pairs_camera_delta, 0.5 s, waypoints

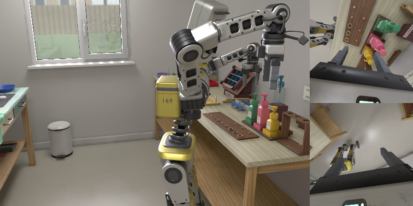R 371 -70 939, 1 96 28, -18 28 -94, 110. L 563 -114 1705, 2 96 29, 93 -12 35, 75. Base. Camera 1534, -1 -96 -28

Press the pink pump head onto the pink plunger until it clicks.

R: position x=+0 y=+0 z=+0 | L: position x=-25 y=-6 z=-7 rotation rx=-0.3 ry=+12.9 rz=+4.3 | base forward=+0 left=+0 turn_left=+0.0
